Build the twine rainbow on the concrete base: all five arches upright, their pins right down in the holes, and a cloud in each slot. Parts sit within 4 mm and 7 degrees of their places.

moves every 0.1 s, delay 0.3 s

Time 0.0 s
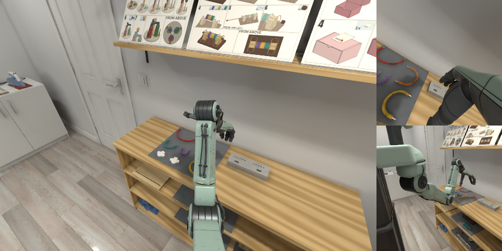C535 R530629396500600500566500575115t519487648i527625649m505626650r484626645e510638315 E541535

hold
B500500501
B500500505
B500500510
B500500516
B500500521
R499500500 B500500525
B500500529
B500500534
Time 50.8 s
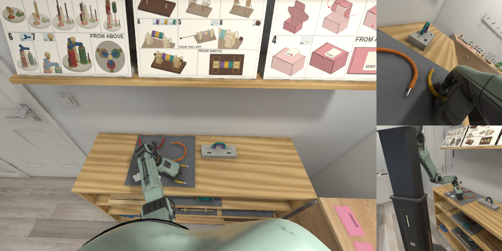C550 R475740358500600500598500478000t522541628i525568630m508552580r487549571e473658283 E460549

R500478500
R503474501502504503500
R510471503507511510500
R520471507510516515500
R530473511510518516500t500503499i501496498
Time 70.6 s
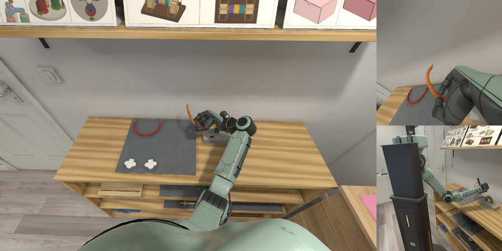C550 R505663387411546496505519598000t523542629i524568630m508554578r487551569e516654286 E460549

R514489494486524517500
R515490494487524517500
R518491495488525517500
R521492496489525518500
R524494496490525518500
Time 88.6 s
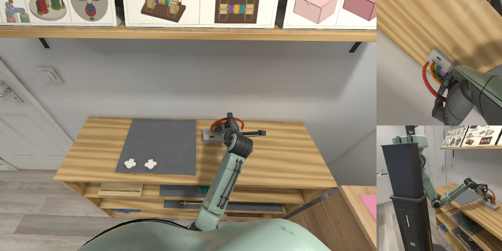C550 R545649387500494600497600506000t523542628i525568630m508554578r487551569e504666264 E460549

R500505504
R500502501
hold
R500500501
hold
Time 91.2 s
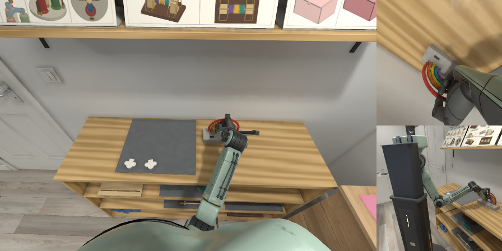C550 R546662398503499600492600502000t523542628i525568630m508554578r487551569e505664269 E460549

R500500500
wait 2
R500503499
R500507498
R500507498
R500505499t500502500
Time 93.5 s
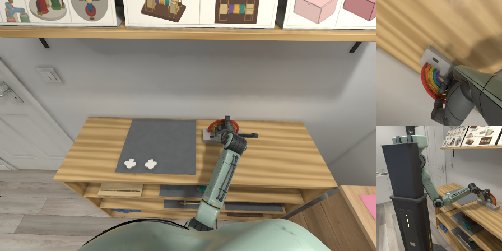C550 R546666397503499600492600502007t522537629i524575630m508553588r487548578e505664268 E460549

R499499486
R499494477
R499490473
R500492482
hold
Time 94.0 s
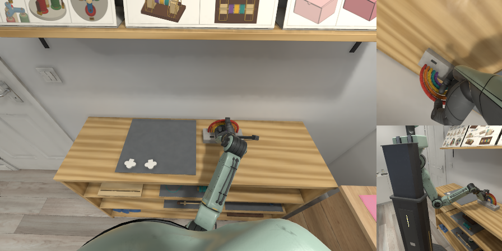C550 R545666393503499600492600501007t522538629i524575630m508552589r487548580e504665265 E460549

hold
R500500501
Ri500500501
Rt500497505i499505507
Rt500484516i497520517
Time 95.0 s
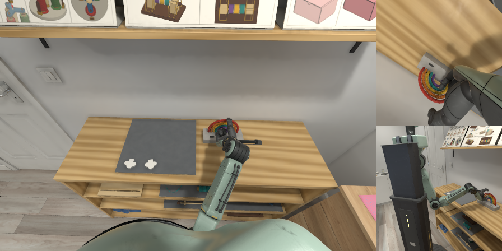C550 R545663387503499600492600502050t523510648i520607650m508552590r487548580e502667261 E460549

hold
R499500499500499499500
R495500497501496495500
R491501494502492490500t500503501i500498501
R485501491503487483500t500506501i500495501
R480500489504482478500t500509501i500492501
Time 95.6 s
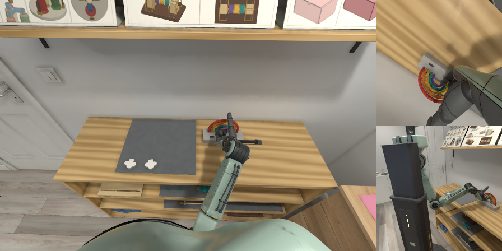C550 R545663387502499600493600502082t519487648i519625648m508552590r487548580e502667261 E460549

R477500489505481477500t500510500i500491501
R477499490506481476500t500510500i500491500
R477499492506481476500t500510500i500490500
R477500493506481476500t500510500i500490500
R476499493507482476500t500504500i500495500
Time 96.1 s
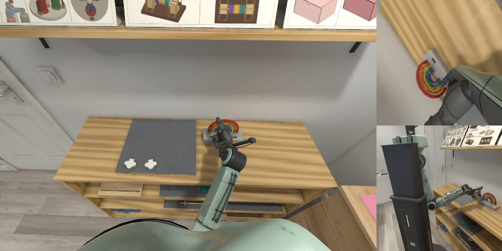C550 R535663382475496597524596510067t520498649i519615650m508552590r487548580e498669253 E460549

R476499493507482476500t500503500i500496500
R476499493508482476500t500502500i500497500
R476500494508482476500t501513500i501487500m500500497r500501498
R476500494508482476500t500501500i500499500m500501500r500501500
R476500494508482476500t500498500m500500501r500500501
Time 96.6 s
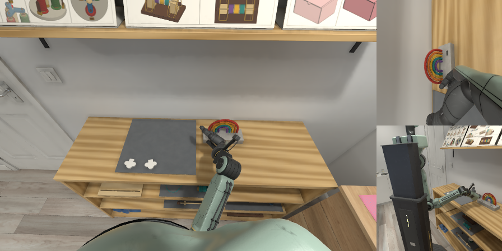C550 R521663377443506582558574535050t520509649i520603650m508552590r487548580e494670247 E460549

R476500493508482476500
R475500493509482476500
R475501493510483476500
R476501493510483476500
R475501492510482477500
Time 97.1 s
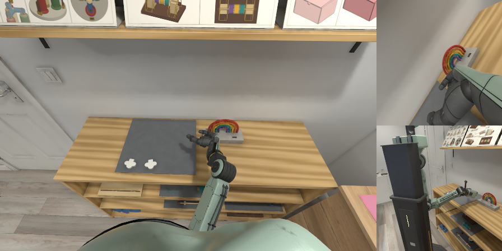C550 R506664373425527561566536566045t520512649i520600650m508552590r487549580e492670243 E460549

R476502492510482477500
R476502492510482477500
R475502492511482477500
R475502491512482478500
R476503491512482478500
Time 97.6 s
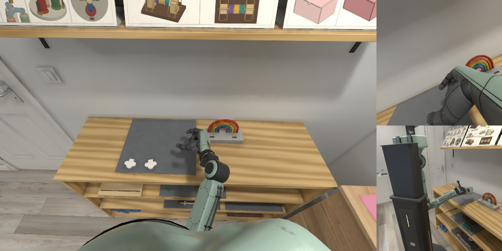C550 R492666368427552543547493588046t520511649i520600650m508552590r487548580e491670241 E460549

R476504491512482478500
R476504491512482478500
R476505490512482479500
R476506490513482479500
R476506489513481480500
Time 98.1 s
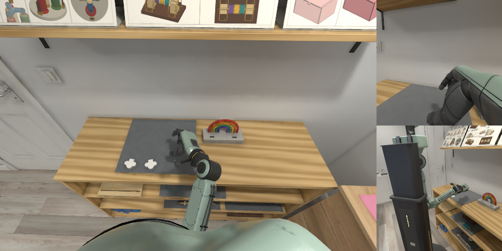C550 R479668363442574535505461592046t520511649i520600650m508552590r487548580e490670239 E460549

R477506489513481480500
R478507489514481480500
R478508489514481481500
R479508490514481481500
R481508490514481481500
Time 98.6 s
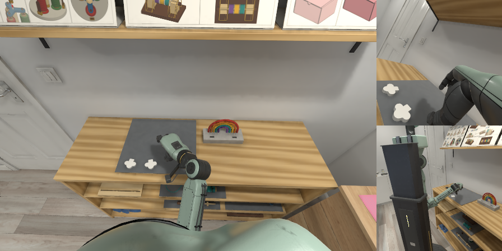C550 R467672357463585538455448573046t520511649i520600650m508552590r487548580e489670237 E460549

R483508490515481481500
R485509491515480482500
R487510491515480482500
R489510493515481481500
R492510494515481481500
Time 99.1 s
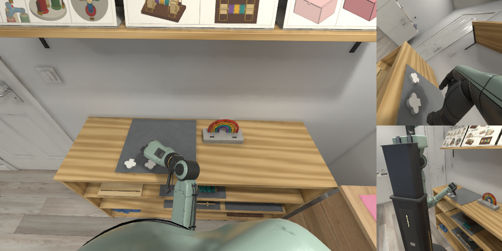C550 R456677352480583552416458535046t520511649i520600650m508552590r487548580e489670235 E460549

R495509496515482482500
R497508498511486486500
R499505499507491491500
R500503500504495495500
R500502500502498497500
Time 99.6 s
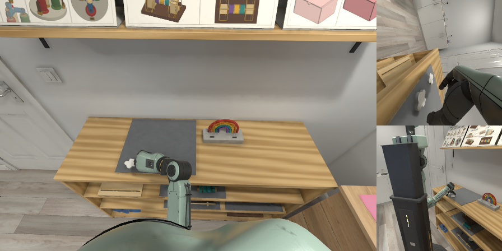C550 R451682349486571569401488493046t520511649i520600650m508552590r487548580e490670235 E460549

hold
hold
hold
hold
hold
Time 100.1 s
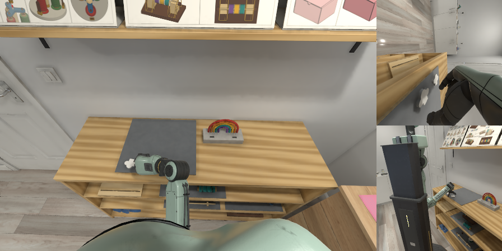C550 R451683349487567573401500483046t520511649i520600650m508552590r487548580e490670235 E460549

R501510499500499500500
R501520499
R501521499500499501500
R501518500
R500513500
R500509500
hold
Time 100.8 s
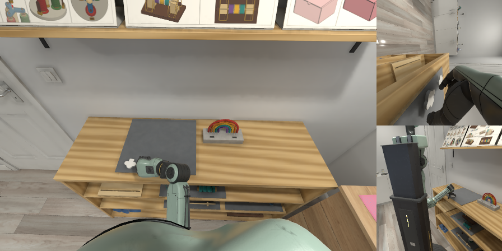C550 R451690349486567573402499482046t520511649i520600650m508552590r487548580e490670233 E460549

hold
hold
R500501500t502503500i500497500
Rt502505500i500495500
hold
Rt502505500i500495500
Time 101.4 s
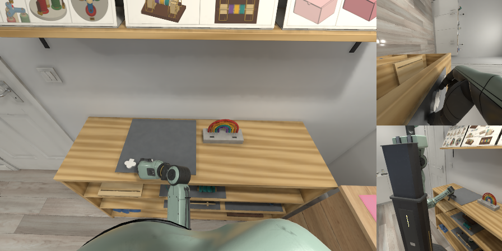C550 R451694349485567573402499481046t518512649i520600650m508552590r487548580e490670232 E460549

Rt502505500i500495500
Ri500495500
Rt502505500i500495500
Ri500495500
Rt502502500i501498500
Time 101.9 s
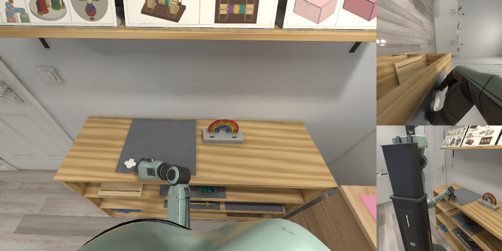C550 R451694349486566573402499482039t518515649i519594650m508552590r487548580e490670232 E460549

Rt502506499i501494499m500500498r500500498
Rt502509499i501491499m500499496r500500496
hold
Rt502510500i501490499m500500496r500500496
Rm500500496r500500497
Rt502510499m500500496r500500497
Rm500500496r500501497
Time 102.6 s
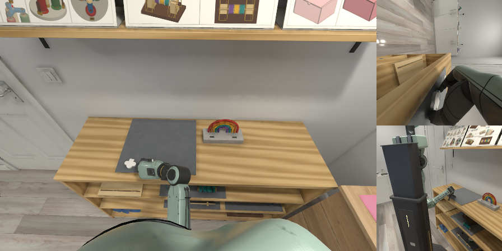C550 R451694349485567573402499481035t518517648i519591650m508551586r487549576e490670232 E460549

hold
R500500500m500500496r500501497
R500497500
R500493500m500501498r500501497
R500488500
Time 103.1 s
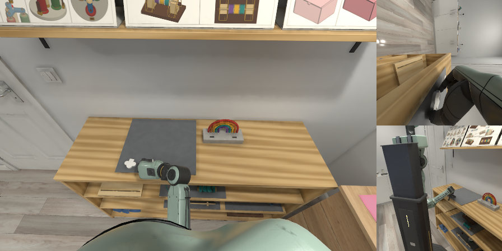C550 R451694349485567573402499481034t517518648i519591650m508552580r487550571e490670232 E460549

R500483500m500502499r500501498
R500477500
R501477502497506502500
R502483503493516507500
R507487505492522510500
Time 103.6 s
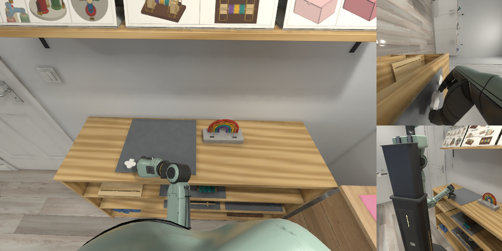C550 R451687349485567573402499481035t519518649i519591650m508553576r487551567e490670233 E460549

R514489508492524511500
R521490512493525511500
R527491514494525510500
R531492515495525510500
R534492515495525510500
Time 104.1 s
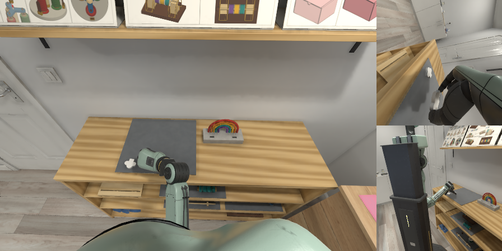C550 R457679352499575566403483517035t519518649i519591650m508554576r487551567e490670233 E460549

R537493515496525510500
R539493515496526510500t500510499r500501500
R540494515497526510500
R541494515498526510500
R541495514498526510500
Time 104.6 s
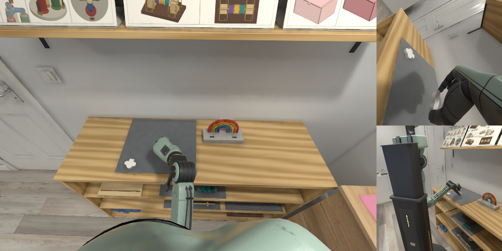C550 R476675359511583555427469561035t519518649i519591650m508554576r487551567e489670233 E460549

R541495513498525511500
R541496512499525511500
R541497512500526511500
R540496512501526511500
R541497511502525511500
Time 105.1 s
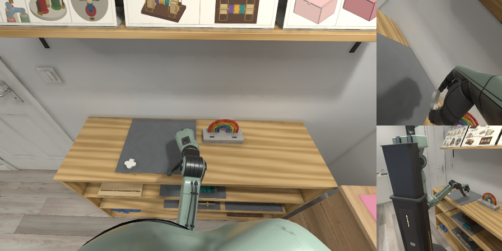C550 R499672366516588544472461588035t518518648i519591650m508554576r487552567e490670239 E460549

R541498510502525511500t499510499i502490499
R542498510502526510500
R543498510503526510500
R542499509504525510500
R542499508504525510500
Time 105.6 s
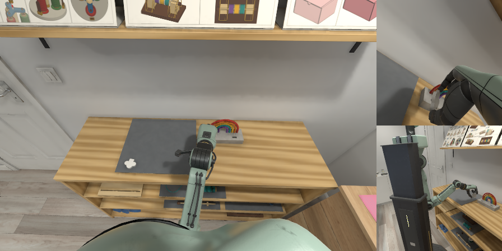C550 R521671372515591538526459588035t518518648i520591650m508554576r487552567e491670247 E460549

R541500507504526510500
R540501506505526510500
R537501506506525510500
R532502505506525509500
R527503505506526509500t502509499
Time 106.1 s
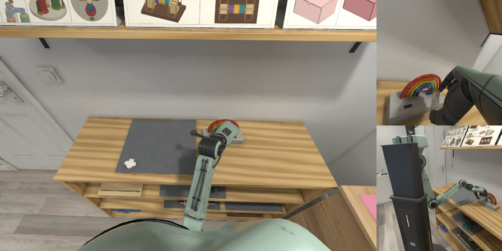C550 R544670377513591539571464560035t517518648i520591650m508554576r487552567e495668258 E460549

R521505506506526510500
R513507506506525510500
R506511509505519507500
R503516515502509502500
R502516516500503500500
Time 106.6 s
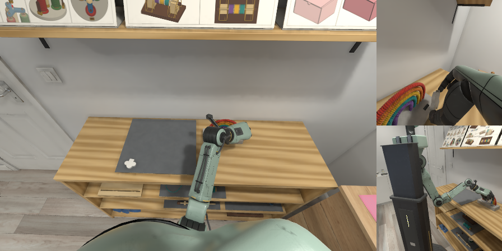C550 R559672380515589544596476515036t518518648i520591650m508554576r487552567e499665270 E460549

R501512511
R500506506
R500503503
R500501501
R499501500
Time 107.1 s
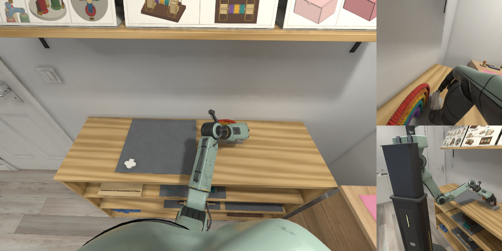C550 R561679387517588545598480501036t518517648i520591650m508554576r487552567e500662277 E460549

hold
R500500500
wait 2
R500502501
R499505501501500500500
R499505501
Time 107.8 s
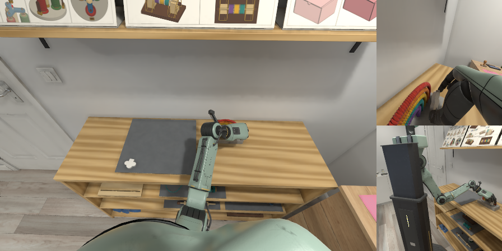C550 R561679387517588545598480501036t518517648i520591650m508554576r487552567e500661278 E460549

R500505501
R500504501
R499502501
R499501501501500501500
R500501500503500502500
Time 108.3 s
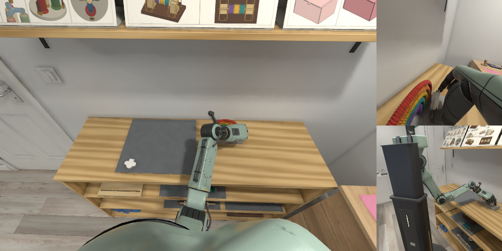C550 R561682388517587545598480501036t518517648i520591650m508554576r487552567e500662277 E460549

R501503497507501505500
R503504495511502509500
R503504495511501509500
R502504496508501506500
R501503498505501504500
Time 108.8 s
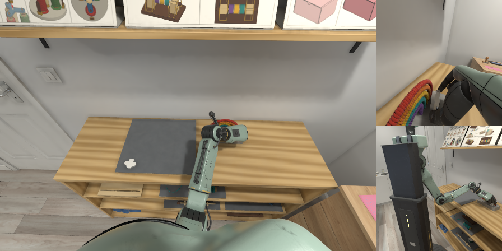C550 R561682388514585550599484500035t518518648i520591650m508554576r487552567e500662276 E460549

R500502500503500502500
R500502500
hold
hold
hold
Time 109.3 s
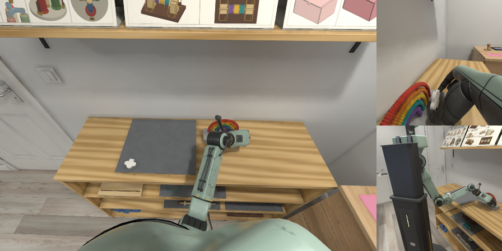C550 R562683387506579562600495496035t518518648i520591650m508554576r487552567e501664271 E460549

hold
hold
R500502499503500502500
R500504498505501503500
R500505498504500502500
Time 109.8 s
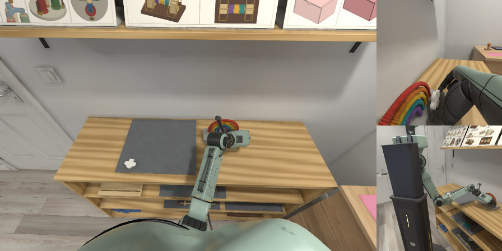C550 R562684387506579562600495497035t518518648i520591650m508554576r487552567e501664270 E460549

R499505499503500501500
R499505499
R499504500t501507500i500492499
R499503500t500502500i500497500
Rt500499500i501500500
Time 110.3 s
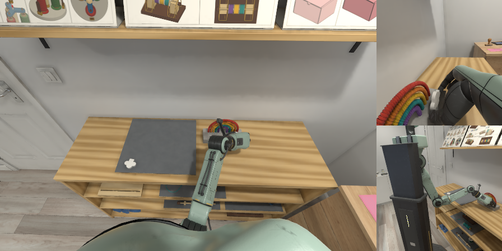C550 R562685386504575566600498496035t518518648i520591650m508554576r487552567e500665268 E460549

Ri501500500
Rt499498500i500500499
Rt499498500i499500500
Rt499495500i500502500
Rt499491500i500507500m500499504r500498503
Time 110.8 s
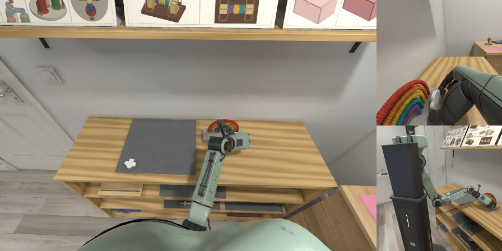C550 R562686386504575567600498496037t519518648i520593650m508554576r487552567e500665267 E460549

Rt499490500i500507500m500499508r500497507
Rt499492500i499503500m500498509r500497508
Rt499494500m500500507r500499507
Rt499496500i500499500m500500505r500500505
Rt499498500
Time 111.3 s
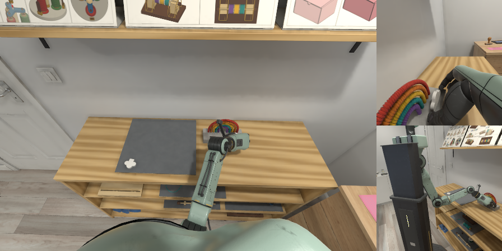C550 R562686386504575567600498496045t520512648i520600650m508553581r487550571e500665267 E460549

Rm500500502r500500502
Rt498500500
R500500499t498501500
R500498495t498502500
R500495489
R500491480t499502500
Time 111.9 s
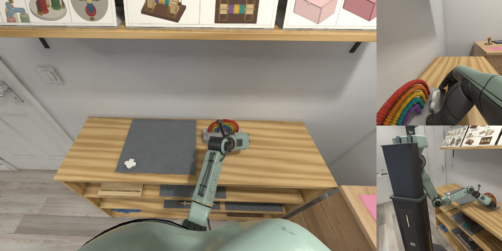C550 R562686386504575566600498496049t520508649i520600650m508552589r487549579e500665267 E460549

R499488474499498499500t501503500
R495487479497491493500t501503500
R489488487494484486500t501501500i500501500
R479492493492481483500
R469494496493480483500
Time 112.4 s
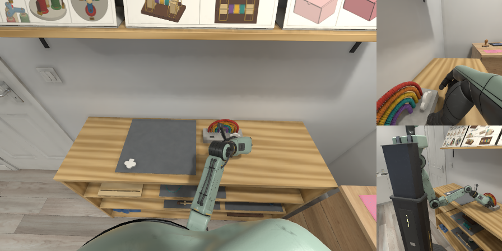C550 R561682377504575566600496499046t519511649i520600650m508552589r487549579e498667261 E460549

R461495497493479484500
R455496497493478485500
R451498497494478486500
R449499496494478486500
R447499495495477486500
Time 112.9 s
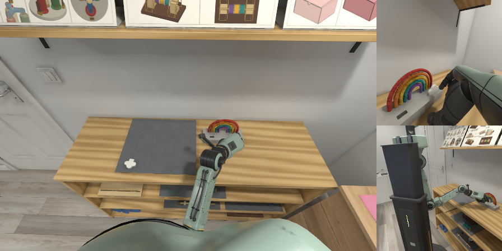C550 R545678373506583556587468538046t519511649i520601650m508552589r487549579e493669250 E460549

R446499495495477486500
R446499494495477486500
R447500493496477486500
R447500493496477486500
R448501492497477486500
